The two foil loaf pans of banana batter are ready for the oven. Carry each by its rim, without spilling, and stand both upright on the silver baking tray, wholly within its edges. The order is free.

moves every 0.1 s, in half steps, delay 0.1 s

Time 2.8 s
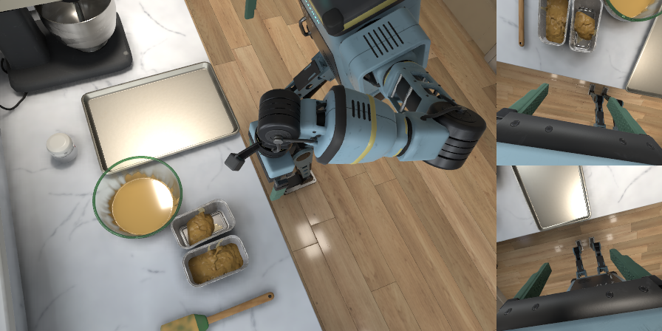C564 R509665436500600499466501594110e492631508 L524688334500600500465500594110e601644334

hold
L501500498
L502498494499498502500
L506498487
L510496478499496504500
L513494468498494508500e523504498
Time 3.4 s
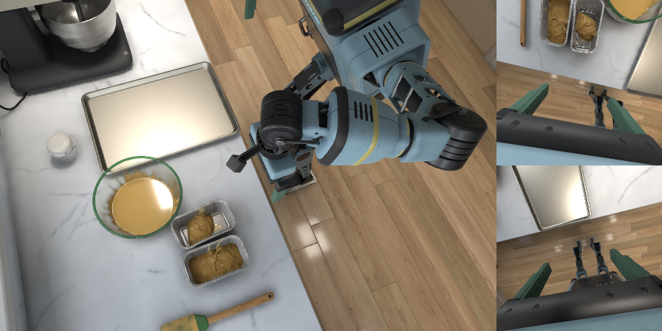C564 R509665436500600499466501594110e492631508 L525688332499600499464500593110e603645334

L516494459499492510500e532506499
L522494452499490510500e534512497
L525496447499488512500e537518496
L526500443499488512500e539522494
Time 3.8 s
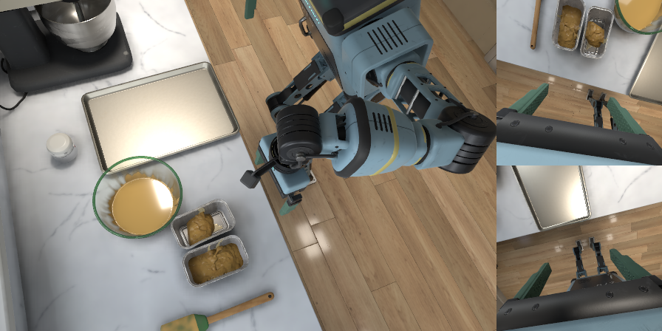C564 R508666436500600499466501594110e492631508 L529687323491600498458498591110e610647333

L529504440498488514500e541526495
L532508438498488514500e541532495
L532512438500488515500e540542492
L530518438500490515500e535542493
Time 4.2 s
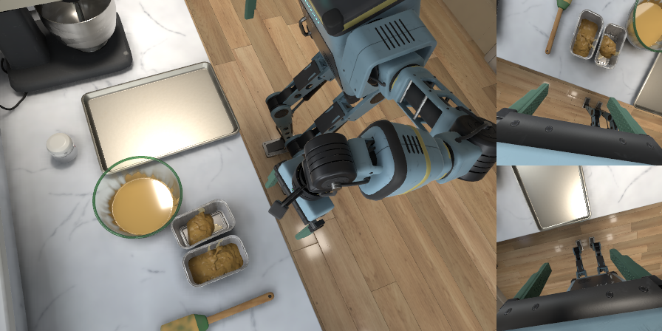C564 R508666436500600499466501594110e492632508 L535687311482598497451494587110e617652332

L527526441500490515500e531542494
L522532446503492513500e525552492
L514536452503494513500e519554493
L506542456501496513500e512554493
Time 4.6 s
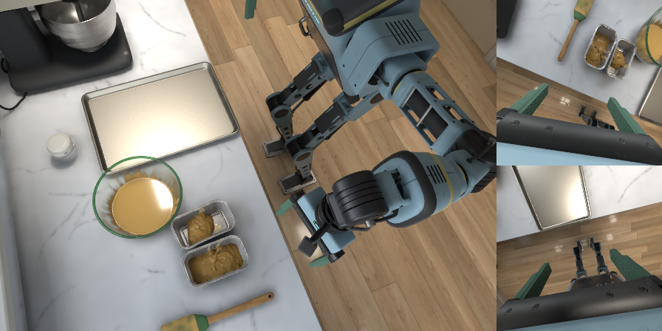C564 R509665436500600499466501594110e492631508 L541694297470595497446486583110e625666330

L498542462501498513500e501558490
L488544470501500511500e493556490
L479546478499502510500e488548490
L470542481499504510500e485548494
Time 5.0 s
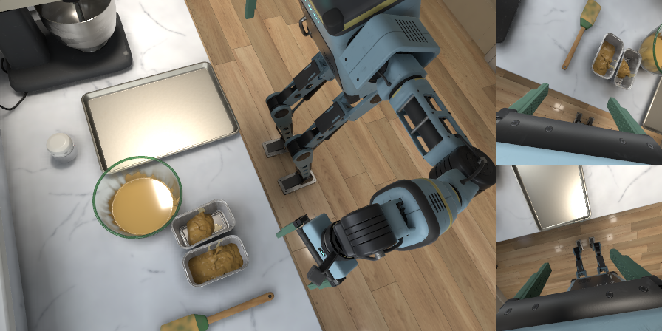C564 R509665436500600499466501594110e492631508 L541702290462593497447481582110e624675329

L464536488500506508500e476546491
L458530492498506508500e473534492
L455528498496508507500e471530494
L454524500496508507500e469526493
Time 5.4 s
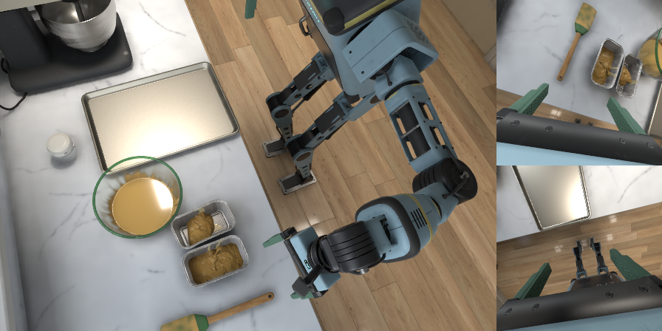C564 R509666436500600499466501594110e492632508 L532711287456590498452478585110e618686327

L454516502496508505500e466518495
L456512502495508505500e469520498
L459508505495508505500e470510496
L465508505495506503500e476508497
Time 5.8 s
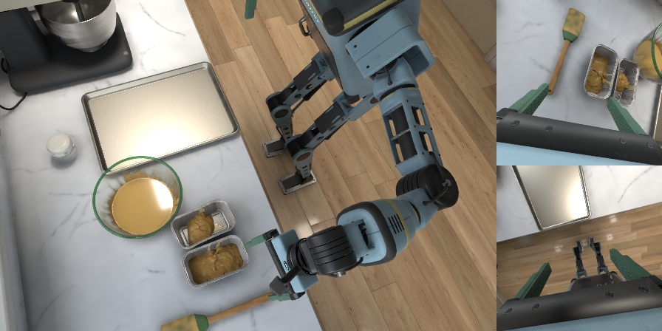C564 R509665436500600499466501594110e493631508 L523714287452588498458479588110e612690326

L472502504495506503500e482508499
L478500504e485506500
L484500504498502501500e488502499
L491500502e494498498
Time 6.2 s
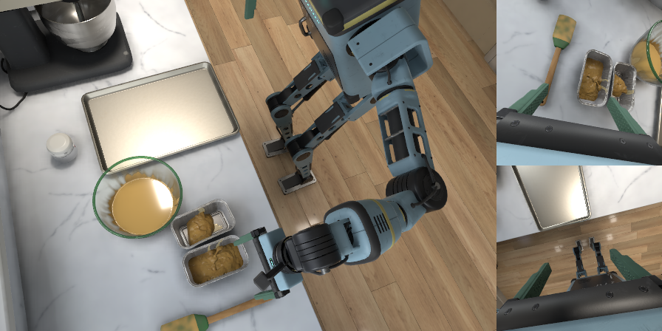C564 R509665436500600499466501594110e492631508 L516715288451587498462481591110e607691326

hold
hold
hold
hold
